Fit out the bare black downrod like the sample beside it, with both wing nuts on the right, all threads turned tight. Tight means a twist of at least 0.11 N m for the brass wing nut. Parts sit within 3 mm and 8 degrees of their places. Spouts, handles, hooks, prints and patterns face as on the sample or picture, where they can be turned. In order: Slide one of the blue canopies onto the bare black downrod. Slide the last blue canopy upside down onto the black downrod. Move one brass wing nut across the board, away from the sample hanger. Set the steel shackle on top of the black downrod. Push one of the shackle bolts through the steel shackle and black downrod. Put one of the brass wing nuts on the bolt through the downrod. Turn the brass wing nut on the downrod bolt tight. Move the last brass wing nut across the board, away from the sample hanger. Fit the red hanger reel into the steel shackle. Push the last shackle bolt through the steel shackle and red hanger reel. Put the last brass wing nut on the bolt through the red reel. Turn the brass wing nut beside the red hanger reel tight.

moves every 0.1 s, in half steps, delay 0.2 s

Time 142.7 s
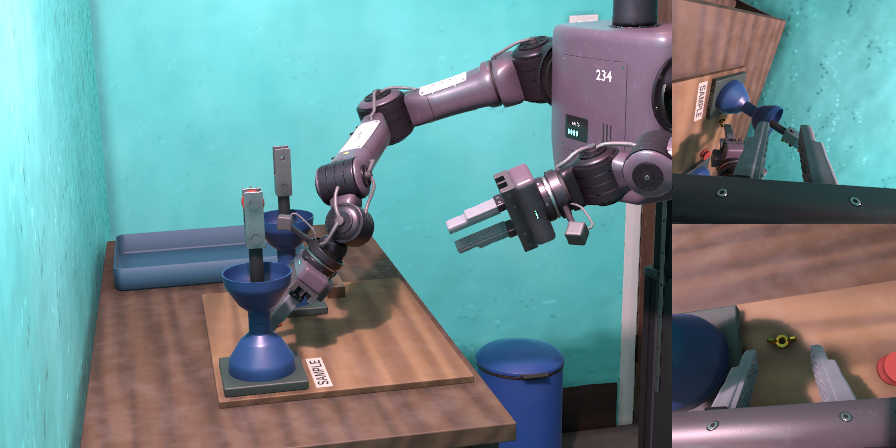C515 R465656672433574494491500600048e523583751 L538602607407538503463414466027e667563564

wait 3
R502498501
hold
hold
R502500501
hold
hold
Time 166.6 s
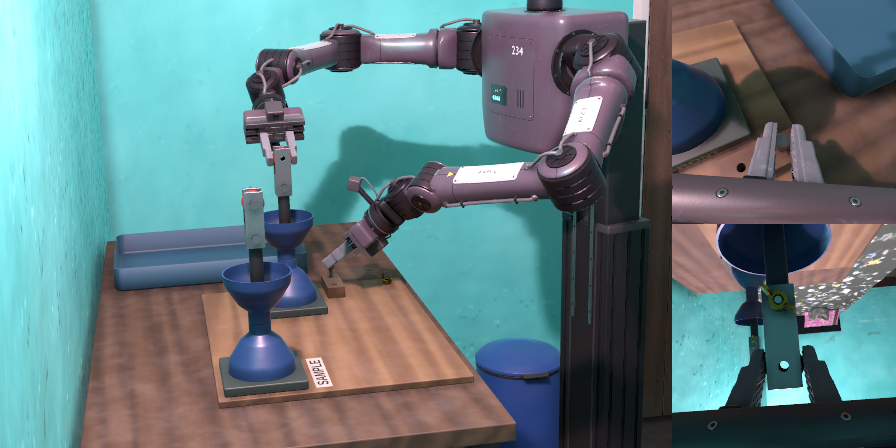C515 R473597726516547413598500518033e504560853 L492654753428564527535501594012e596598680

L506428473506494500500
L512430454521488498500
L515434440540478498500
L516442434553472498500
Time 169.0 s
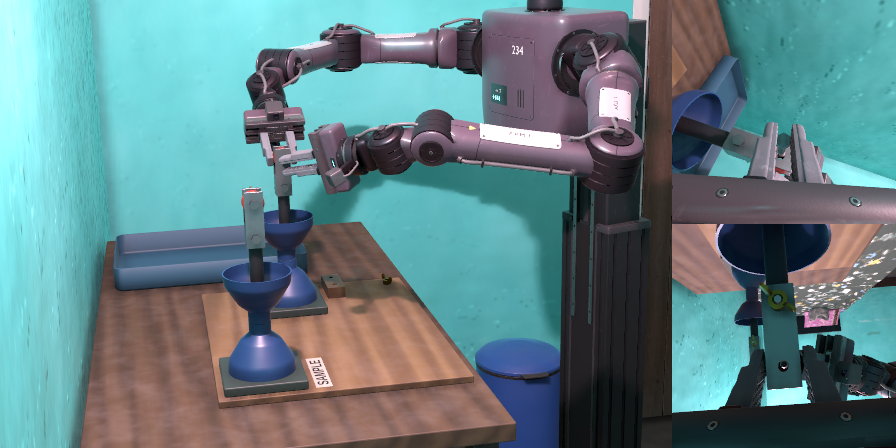C515 R474597726516547413598500518033e504560853 L475596709416520551474403496012e609589671

L501498511498500499500
L502498513
L502498513
R501498503 L500498513
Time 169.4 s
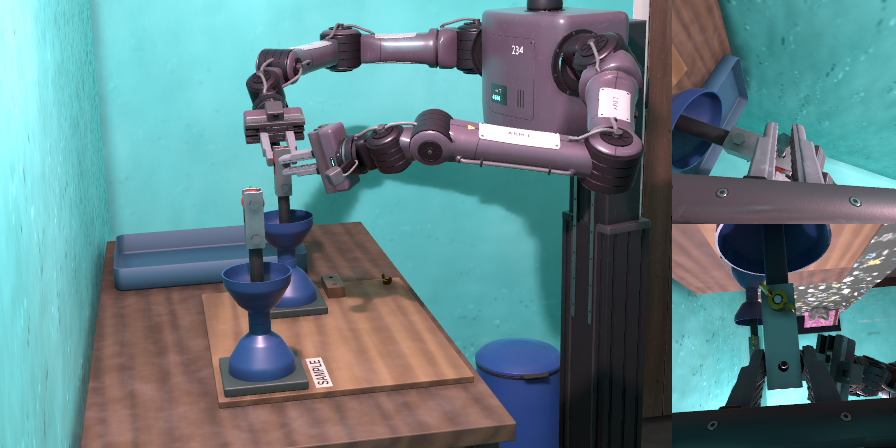C515 R474597726516547413598500518033e504560853 L475596711416521551474403497012e609590671

L500498513
L500498513
L500498513
L500498513
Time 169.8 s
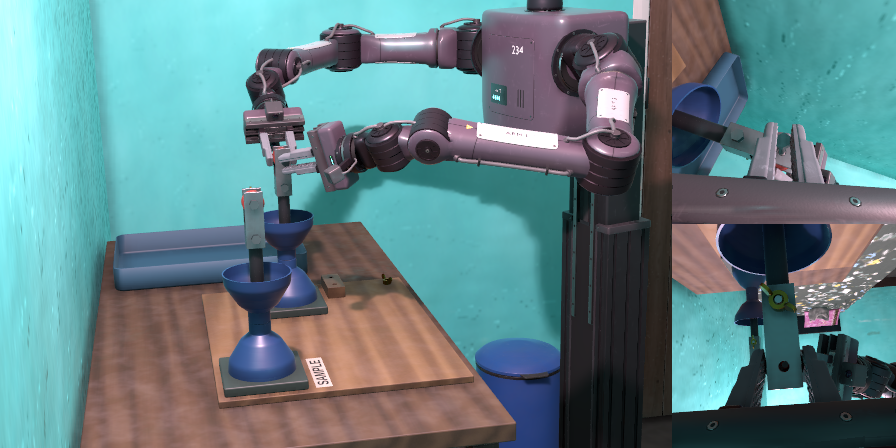C515 R473597726516547413598500518033e504560853 L474596713416521551474404497012e608590671

L501498511
L501498511
L500498513
L500498515
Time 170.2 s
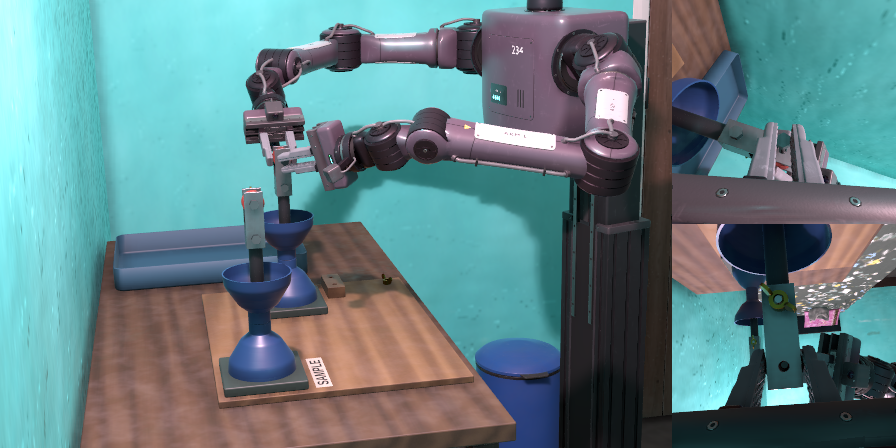C515 R473597726516547413598500518033e504560853 L474596715416521551474404497012e608591672

L500498513
L500498513
L500498513
L500498513
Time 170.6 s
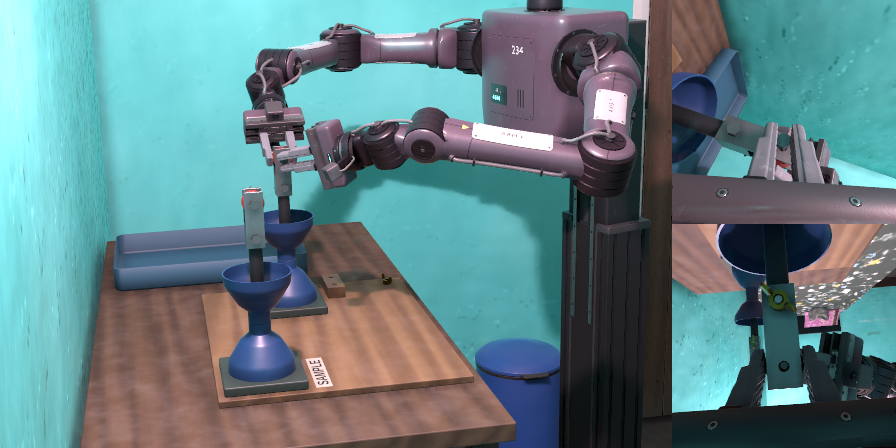C515 R473597726516547413598500518033e504560853 L473596718416521551474404497012e607591672

L501498511
L501498511
hold
hold
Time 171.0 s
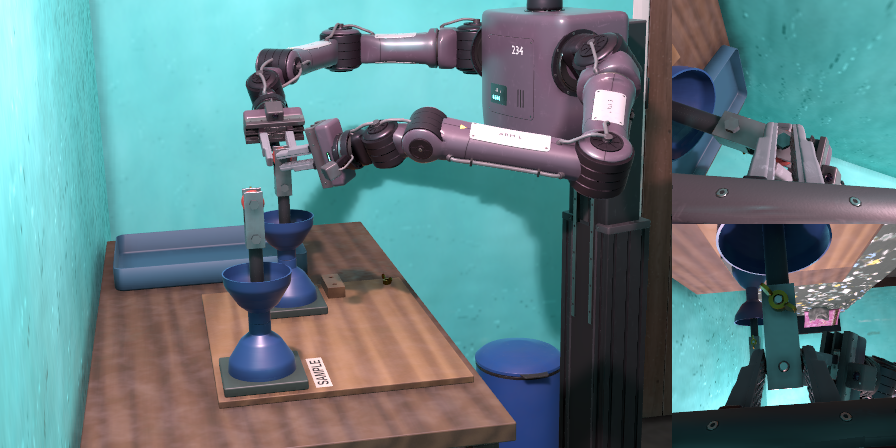C515 R473597726516547413598500518033e504560853 L473596720416521551474404497012e606592673

hold
R503498503500500500515
hold
hold
R502498501
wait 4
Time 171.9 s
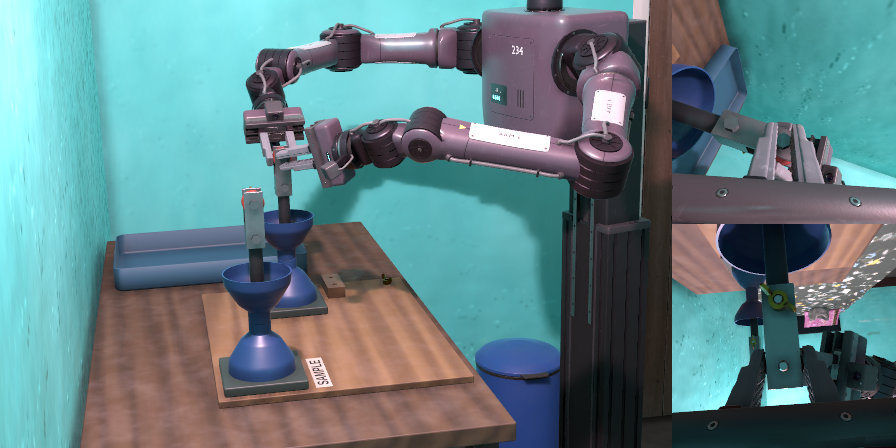C515 R473597726516547413598500518033e504560853 L473596720416521551474404497012e606592673

hold
hold
R500492515
R496482534
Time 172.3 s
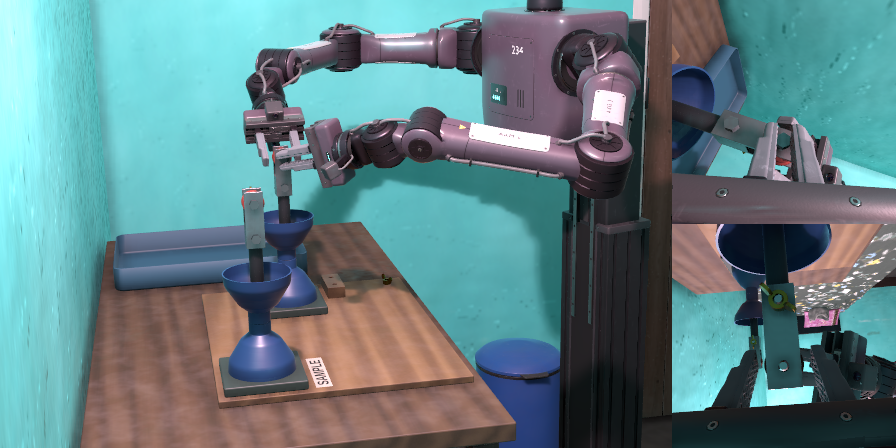C515 R473597726516547413598500518048e504560853 L473596720416521551474404497012e606592673

R507474550501498504500
R530472559501494511500
R544482553499486525500e515482553
R548504540499478544500e515480540
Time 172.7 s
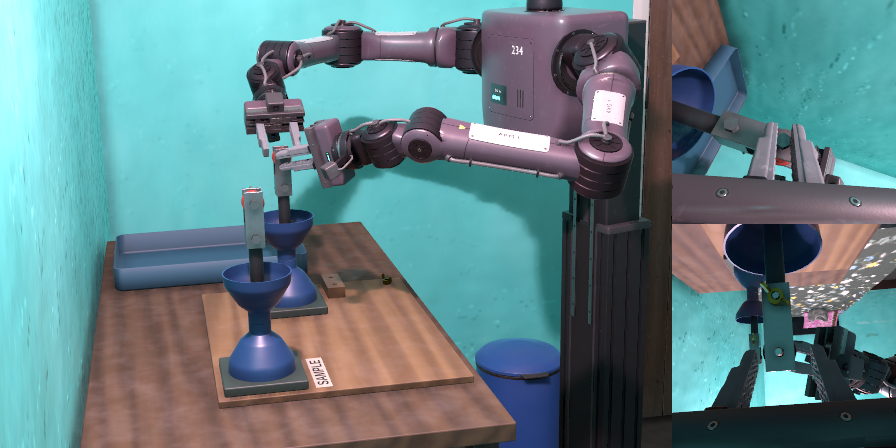C515 R475592736516548414598504520048e506558862 L473596720416521551474404497012e606592673

R544522528500472554500
R539530523501470557500
R536532519503468558500
R535536521503466558500
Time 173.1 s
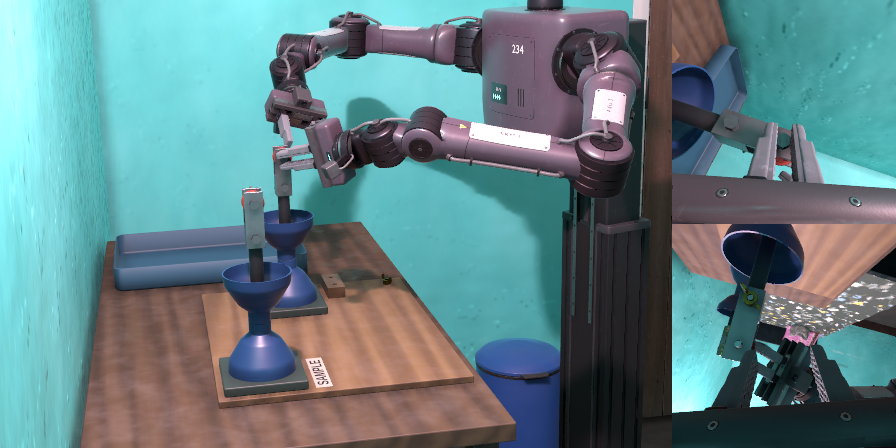C515 R485596743513554417584539538048e509554871 L473596720416521551474404497012e606591673

R533536523504466556500
R533540521504464556500
R533540521504462556500e504488508
R533542521504462554500e503488503
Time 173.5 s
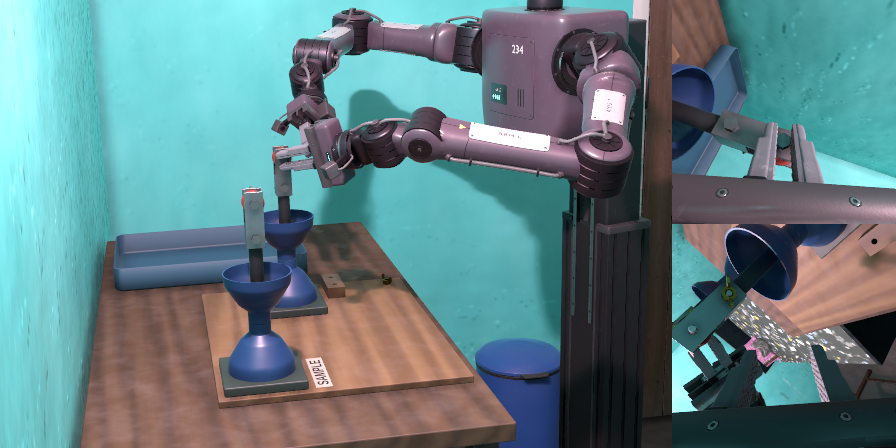C515 R492604747509561421546567558048e511552874 L473596720416521551474404497012e606591673

R533542521504462554500e503494499
R533542521507460552500e500496500
R533540521507458552500e500492500
R533542521507458552500
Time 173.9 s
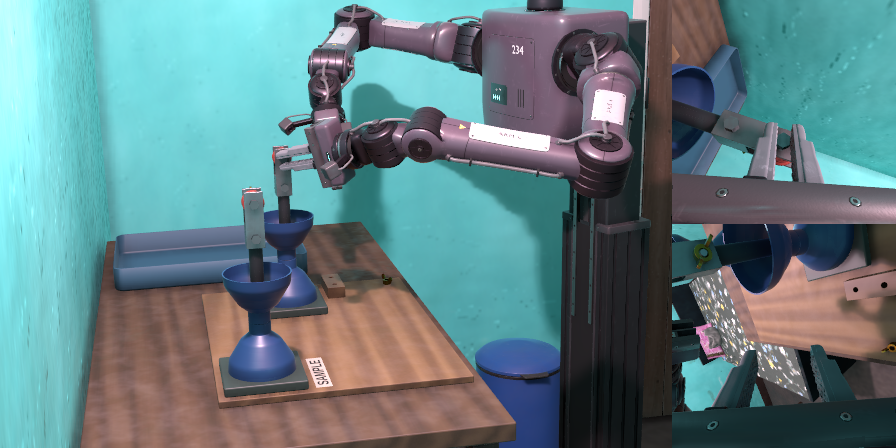C515 R499614752506567426497574567048e512550876 L473596720416521551474404497012e606591673

R533542521507458550500
R533542523508456549500
R531542522510454549500
R531542522510454547500
